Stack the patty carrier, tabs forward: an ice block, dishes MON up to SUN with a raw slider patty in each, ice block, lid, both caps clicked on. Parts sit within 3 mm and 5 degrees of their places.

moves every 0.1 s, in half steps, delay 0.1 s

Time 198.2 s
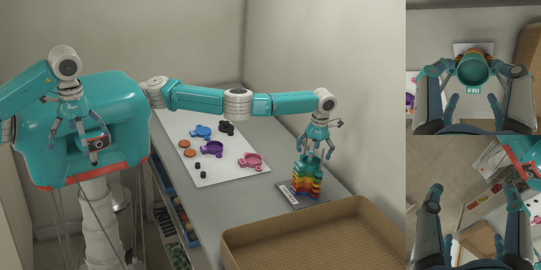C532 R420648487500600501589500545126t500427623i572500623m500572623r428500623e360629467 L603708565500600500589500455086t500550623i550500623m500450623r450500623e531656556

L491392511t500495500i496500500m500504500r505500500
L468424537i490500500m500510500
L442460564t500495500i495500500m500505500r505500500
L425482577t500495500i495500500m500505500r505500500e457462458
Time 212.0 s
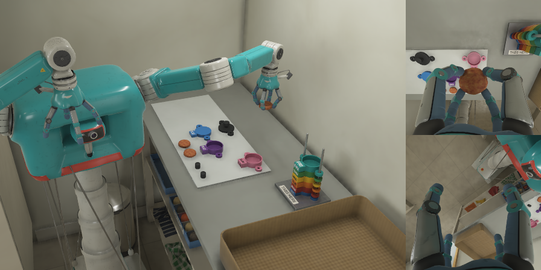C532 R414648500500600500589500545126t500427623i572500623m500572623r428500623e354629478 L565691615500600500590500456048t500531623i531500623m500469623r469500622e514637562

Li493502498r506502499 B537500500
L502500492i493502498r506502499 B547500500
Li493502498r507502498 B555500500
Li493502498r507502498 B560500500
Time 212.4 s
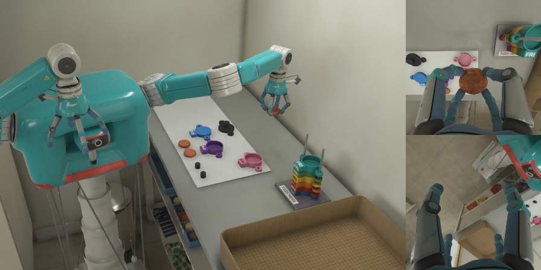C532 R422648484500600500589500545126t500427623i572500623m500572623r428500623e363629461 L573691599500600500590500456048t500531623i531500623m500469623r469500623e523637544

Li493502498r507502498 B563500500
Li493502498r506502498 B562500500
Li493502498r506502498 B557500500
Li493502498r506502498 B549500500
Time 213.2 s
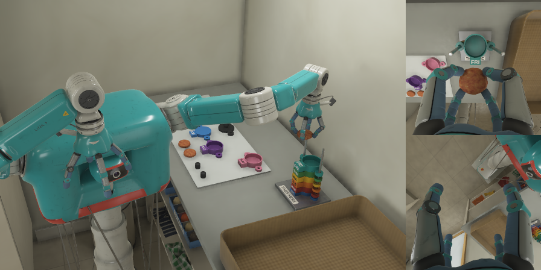C532 R441648446500600501589500545126t500427623i572500623m500572623r428500623e381629426 L592692561500600501590501456048t500531623i531500623m500469623r469500622e541637510

Li493502498r506502499
Li493502498r507502498
Li493502498r507502498
Li493502498r507502498
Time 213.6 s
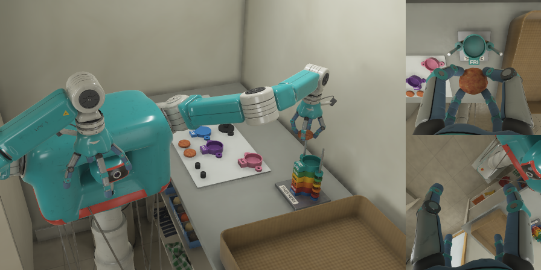C532 R441648447500600500589500545126t500427623i572500623m500572623r428500623e381629426 L592691562500600500590500457048t500531623i531500623m500469623r469500623e541637510

Li493502498r506502498
Li493502498r506502498
Li493502498r506502498
Li493502498r506502498
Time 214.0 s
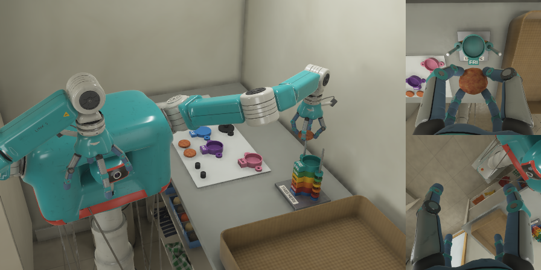C532 R441648447500600500589500545126t500427623i572500623m500572623r428500623e381629426 L592691562500600500590500456048t500531623i531500623m500469623r469500622e541637510

Li493502498r506502499
Li493502498r506502499
Li493502498r506502499
Li493502498r506502498
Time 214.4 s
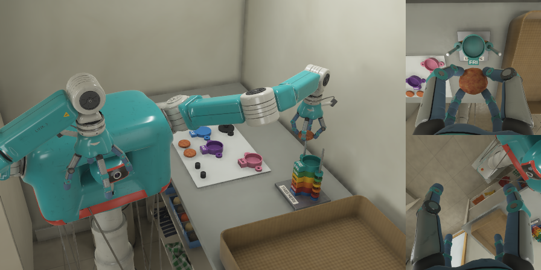C532 R441648447500600500589500545126t500427623i572500623m500572623r428500623e381629426 L592691562500600500590500456048t500531623i531500623m500469623r469500623e541637510

Li493502498r507502498
Li493502498r506502498
L510498506i493502498r506502498
L532498513i493502498r506502498
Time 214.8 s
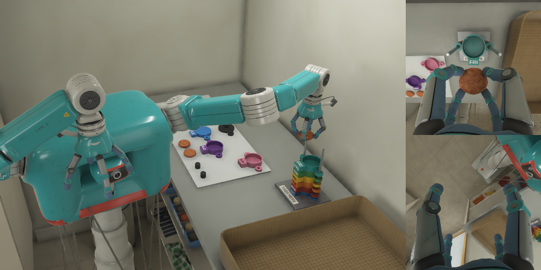C532 R441648446500600500589500545126t500427623i572500623m500572623r428500623e381629426 L592691562500600500590500456048t500531623i531500623m500469623r469500623e541637510

L543518517i493502498r506502498
L545546518i493502498r506502499
L533570511i493502498r506502499
L515584506i493502498r506502499e518538505
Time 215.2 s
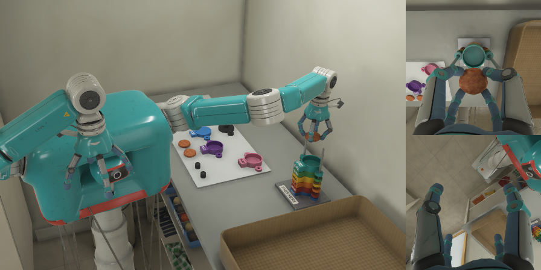C532 R441648447500600500589500545126t500427623i572500623m500572623r428500623e381629426 L601698565500600500590501457048t500531623i531500623m500469623r469500623e548643516

L501582503i493502498r506502498e512534500
L497570501i493502498r506502498e510532499
L499550502i493502498r506502498
L499528502i493502498r506502498
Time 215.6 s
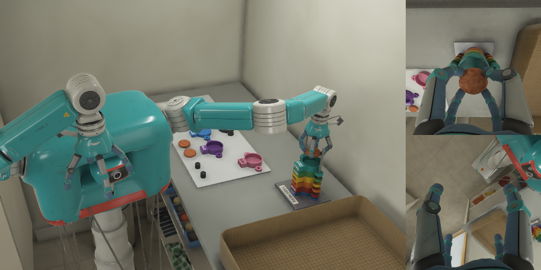C532 R441648446500600500589500545126t500427623i572500623m500572623r428500623e381629426 L602714565500600500590500457048t500531623i531500623m500469623r469500623e550649516

L499512502i493502498r506502498
Li493502498r506502499
L500498500i493502498r506502499
Li493502498r506502499
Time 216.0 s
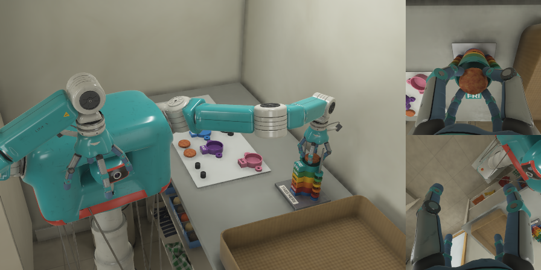C532 R441648446500600500589500545126t500427623i572500623m500572623r428500623e381629426 L602718565500600500590500457048t500531623i531500623m500469623r469500623e551651516

Li493502498r506502498
Li493502498r506502498
Li493502498r506502498
L499500502i493502498r506502498
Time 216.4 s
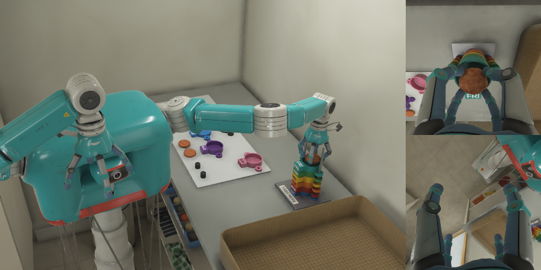C532 R441648446500600500589500545126t500427623i572500623m500572623r428500623e381629426 L602718565500600500590500457048t500531623i531500623m500469623r469500623e550651516

L499506502i494502498m500506498r506502498
L499506502t500498499i497501499m500503499r503501499
Lt500501500i501500500m500499500r499500500
Lt500502500i501500500m500498500r498500500
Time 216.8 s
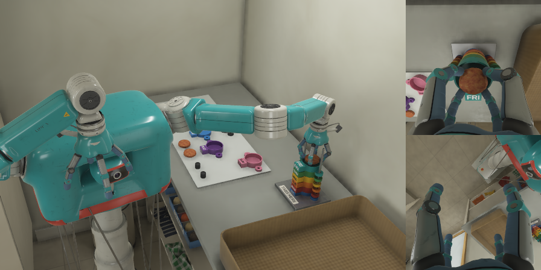C532 R441648446500600500589500545126t500427623i572500623m500572623r428500623e381629426 L602720565500600500590500457049t500531623i531500623m500468623r469500622e551652516

Lt500503500i503500500m500497500r497500500
Lt500504500i504500500m500496500r496500500
Lr497500500
hold
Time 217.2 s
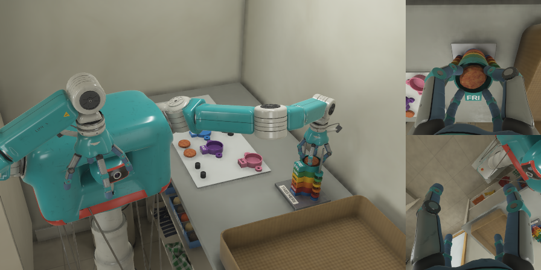C532 R441648446500600500589500545126t500427623i572500623m500572623r428500623e381629426 L602720565500600500590500457056t500535623i534500623m500465623r465500623e551652516

Lt500501500
Li501500500r499500500
hold
hold
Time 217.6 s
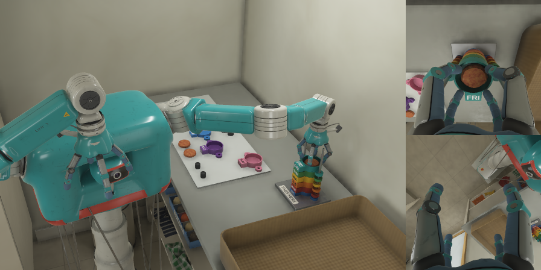C532 R441648446500600500589500545126t500427623i572500623m500572623r428500623e381629426 L602720565500600500590500457059t500536623i536500623m500464623r464500623e551652516

Lt500496501i496500501m500505500r504500501
L497496501
Lt500495500i495500500m500505500r504500500
L499498502t500494500i494500500m500505500r505500500
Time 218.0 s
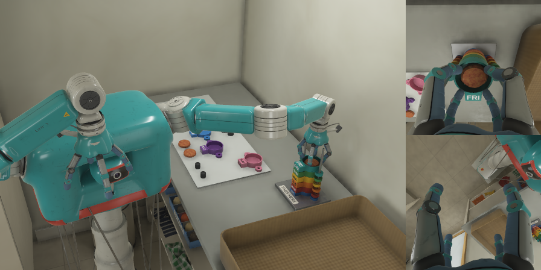C532 R441648447500600500589500545126t500427623i572500623m500572623r428500623e381629426 L602719565500600500590500457052t500533624i533500624m500467623r467500623e551652516

Lt500498499i497500499m500502499r503500499
Lt500495498i492500498m500507498r508500498
Lt500498500i498500500m500501500r501500500
Lt500495499i494500499m500505499r505500499
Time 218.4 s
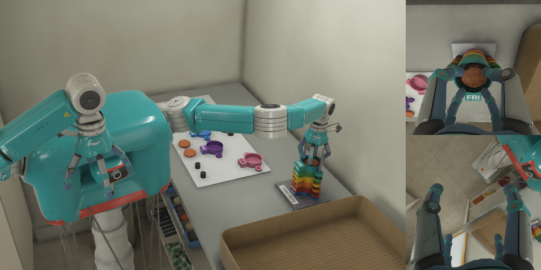C532 R441648447500600500589500545126t500427623i572500623m500572623r428500623e381629426 L602720565500600500590500457043t500528623i528500623m500471622r471500622e551652516

L499500502t500501501i501500501m500499501r499500501
L499506502
L499510502
L499510502
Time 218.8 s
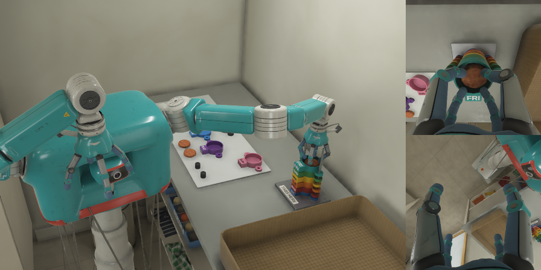C532 R441648447500600500589500545126t500427623i572500623m500572623r428500623e381629426 L602721565500600500590500457041t500527623i527500623m500473623r473500623e551653516

L499506502
L497502501i501500500
Li496500500m500503500
Lm500504500
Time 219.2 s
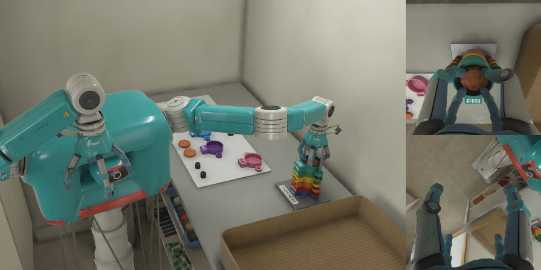C532 R441648446500600500589500545126t500427623i572500623m500572623r428500623e381629426 L602722565500600500590500457041t500528623i527500623m500473623r473500623e551653516

Li496500500m500504500
Lt500497499i497500498m500503499r503500499
Lt500495498i494500497m500505498r507500498
hold
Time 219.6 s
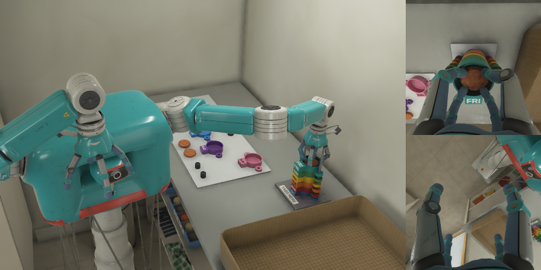C532 R441648447500600500589500545126t500427623i572500623m500572623r428500623e381629426 L602722565500600500590500457038t500527623i525500623m500475623r473500623e551653516

hold
Lr505500499
L501502503
hold
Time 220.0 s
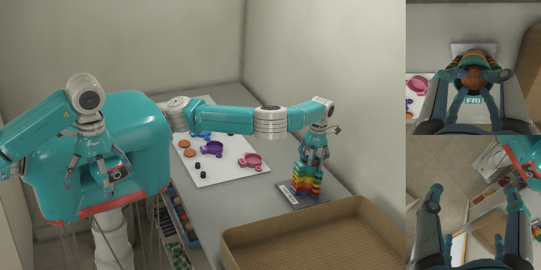C532 R441648446500600500589500545126t500427623i572500623m500572623r428500623e381629426 L602722565500600500590500457033t500524622i524500622m500477622r474500622e551653516

L499500502
L499492502t500499500
L499486502m500502499
L499486502t500502501i500500501m500498501r500500499
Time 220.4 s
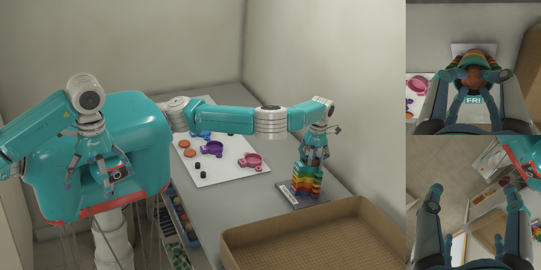C532 R441648447500600500589500545126t500427623i572500623m500572623r428500623e381629426 L602721565500600500590500457031t500523621i522500621m500479621r476500622e551653516

L499490502t500506501i508500502m500492501r493500501
Lt500509501i512500502m500489502r490500502
Lm500490501r491500502
hold
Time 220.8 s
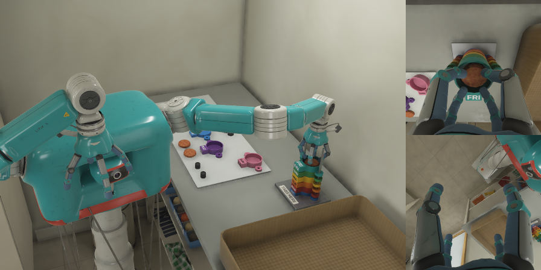C532 R441648447500600500589500545126t500427623i572500623m500572623r428500623e381629426 L602720565500600500590500457042t500529622i526500623m500473622r473500622e551652516

Li503500500
Lr499500500
hold
L499492502
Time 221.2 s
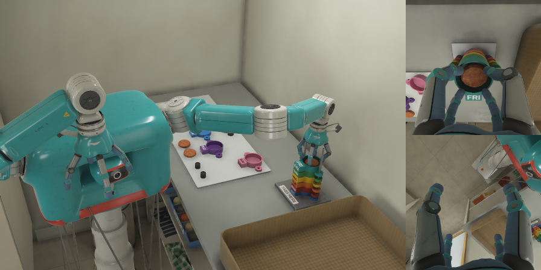C532 R441648447500600500589500545126t500427623i572500623m500572623r428500623e381629426 L602720565500600500590500457052t500532623i532500623m500467623r468500623e551652516

L499470502
L499444502e492466502
L497416501
L496400503t500505500i505500500m500496500r495500500
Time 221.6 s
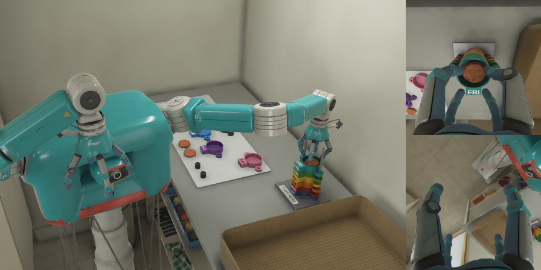C532 R441648446500600500589500545126t500427623i572500623m500572623r428500623e381629426 L602712565500600500590500457052t500532623i532500623m500467623r467500623e549646516

L484400512t500513500i513500500m500487500r487500500
L468412528t500516500i516500500m500484500r484500500
L443448548e486460508
L426482564t500506500i507500500e489468508
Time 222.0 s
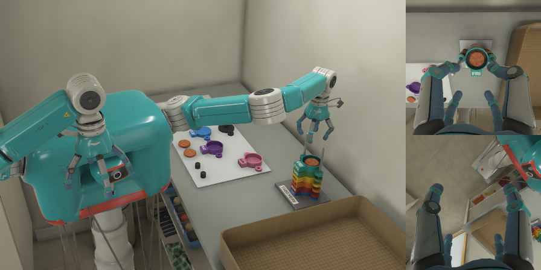C532 R441648446500600501589500545126t500427623i572500623m500572623r428500623e381629426 L597692569500600500590500457078t500546623i545500623m500455623r455500624e546637518

L416500572500498500500e496478511
L416506572e502484517
L417516571500500500500e505486524
L420526570e512490532
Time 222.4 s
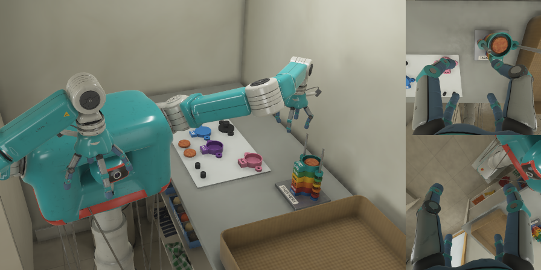C532 R441648447500600500589500545126t500427623i572500623m500572623r428500623e381629426 L579693584500600500590500457085t500549623i549500623m500451623r451500623e546633521

L421536568e516494537
L424544567500498500500
L426552564
L429556561
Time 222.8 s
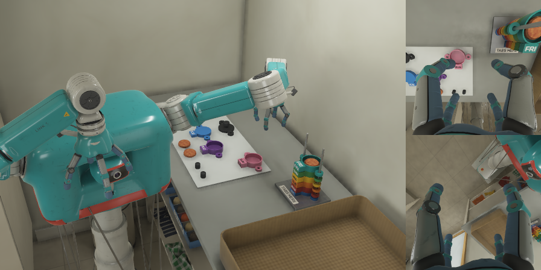C532 R441648447500600500589500545126t500427623i572500623m500572623r428500623e381629426 L564700597500600500591500458085t500550623i549500623m500451623r451500623e549632528

L429556561
L429556561
L429558561
L429558561
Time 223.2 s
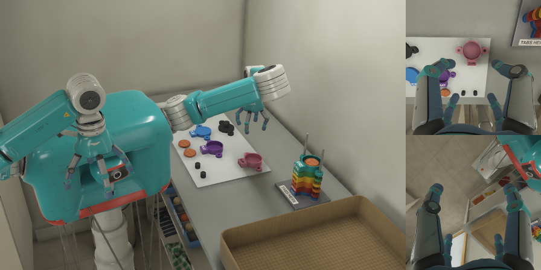C532 R441648447500600501589500545126t500427623i572500623m500572623r428500623e381629426 L547715612500600500591500458085t500550623i549500623m500451623r451500623e555634548

L429556561
L432556561500498500500
L431558562
L430556560
